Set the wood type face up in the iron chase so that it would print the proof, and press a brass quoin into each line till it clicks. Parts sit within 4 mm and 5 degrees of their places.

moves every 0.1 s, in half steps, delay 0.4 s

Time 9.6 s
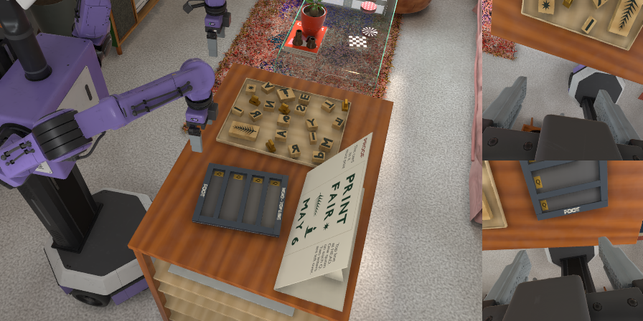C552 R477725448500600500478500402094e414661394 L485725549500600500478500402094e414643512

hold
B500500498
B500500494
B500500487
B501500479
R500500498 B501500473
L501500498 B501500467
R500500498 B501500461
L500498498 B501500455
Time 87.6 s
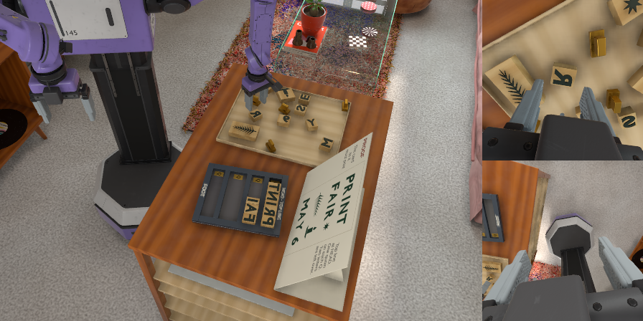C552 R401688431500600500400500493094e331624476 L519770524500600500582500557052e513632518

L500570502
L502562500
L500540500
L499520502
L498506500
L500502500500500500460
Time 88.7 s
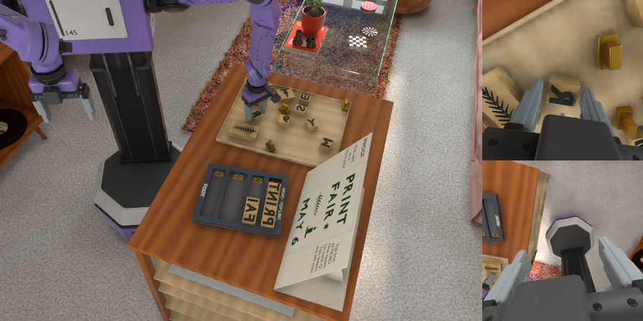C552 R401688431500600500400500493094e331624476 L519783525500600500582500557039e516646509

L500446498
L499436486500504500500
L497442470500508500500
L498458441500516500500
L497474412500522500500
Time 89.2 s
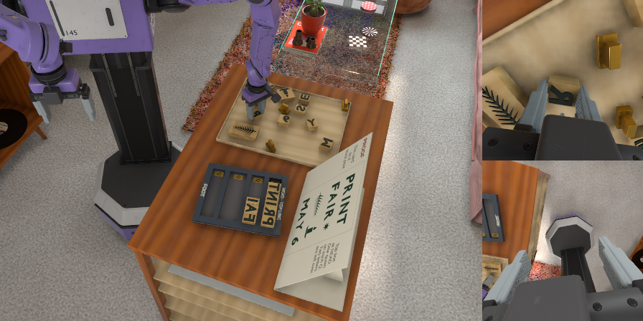C552 R401688431500600500400500493094e331624476 L519781524500600500582500557039e515641510

L497488379500532500500
L496494355500538500500
L492498341498542500500
L491498337498542500500
L493498337500544498500e509540471
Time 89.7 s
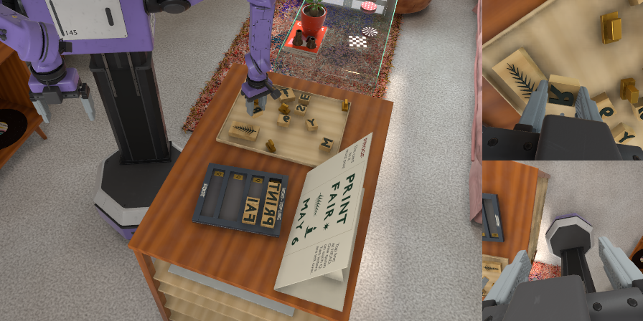C552 R401688431500600500400500493094e331624476 L518771513500600500588500548039e511632513

L496498338501544496500e498542451
L496498338500544492500
L494500339498542492500
L494502347498540492500
L496506363498536492500
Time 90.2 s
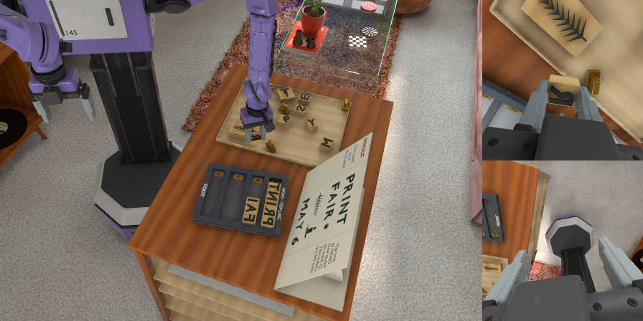C552 R401688431500600500400500493094e331624476 L517770478501600501598499517039e513639509

L497512394496528493500
L498518422496520491500
L499514455496512493500
hold
hold
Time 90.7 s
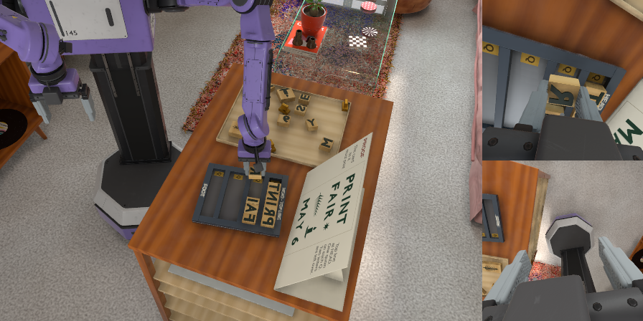C552 R401688431500600500400500493094e331624476 L516771448506600500599494489039e510648497

hold
hold
L500514500
L500526500
L498530500e492520485
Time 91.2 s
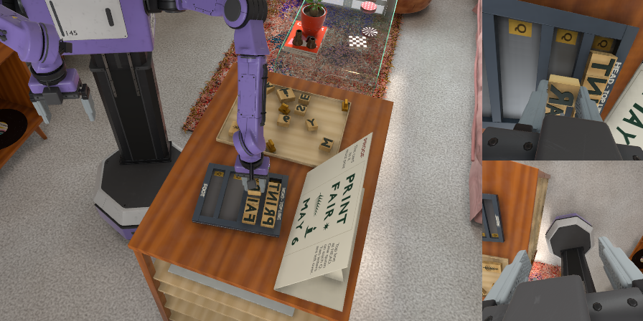C552 R401688431500600500400500493094e331624476 L515773437511599498597489480039e506653491

L496524501
L494518501500500502500
L494514501501500506500
L498516499503500514500
L501518494503500520500
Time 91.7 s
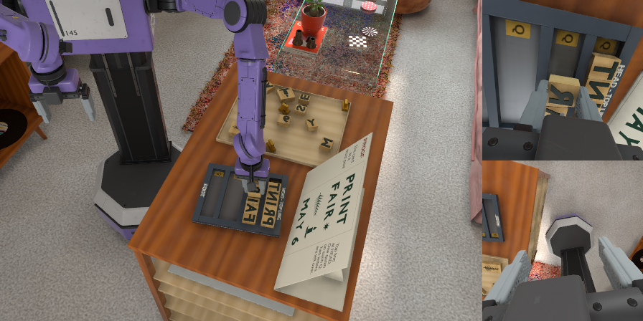C552 R401688431500600500400500493094e331624476 L515777437511599498597489480039e505656489

L501516496502500518500
L501508498500500510510
L500502498499500502507
R498500500 L500496498
L500478500
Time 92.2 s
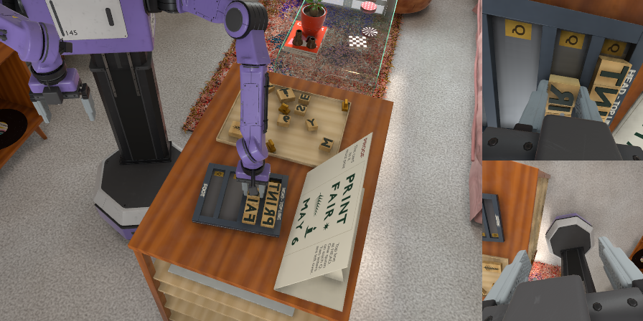C552 R401688431500600500400500493094e331624476 L515781437502600500598498480039e508663491

L501458504500502500500
L502448516500506500500
L500448533502510500506
L498460558502520500500
L498474585502530500500e524450556
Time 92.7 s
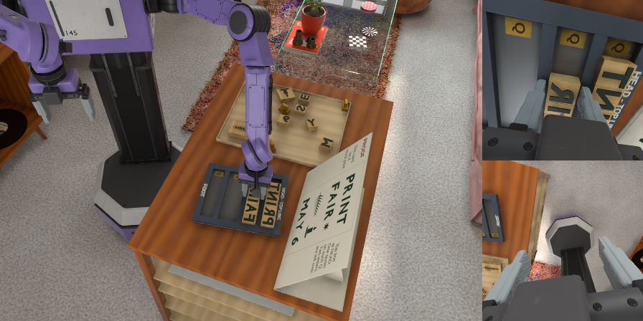C552 R401688431500600500400500493094e331624476 L515780436500600500598500480046e510661492

L497488616500542500500e530452571
L496496637500550500500e527452578
L496500651500554502500e524454581
L495500656502556501500
L495500656502556500500
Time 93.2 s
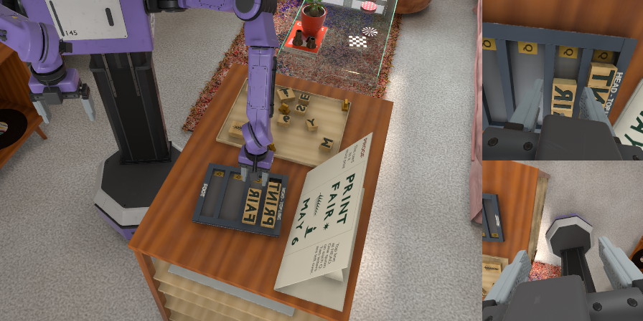C552 R401688431500600500400500493094e331624476 L515771448500600500594500466052e515650503

L495500656502556500500
L495502658502556500500e481450525
L497502657502556500500e475454506
L498500655502554500500e486466520
L497498649502552500500e503480557
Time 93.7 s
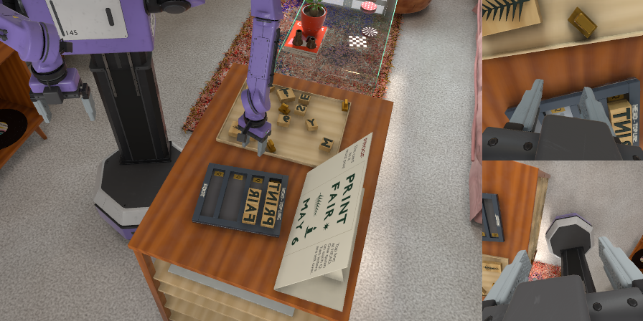C552 R401688431500600500400500493094e331624476 L515770480500600499572499431052e517639519

L493498625502544501500
L494502602502536501500
L496502583502530500500e506498550
L498502577502528500500e504498534
L497500571502526500500e500496516
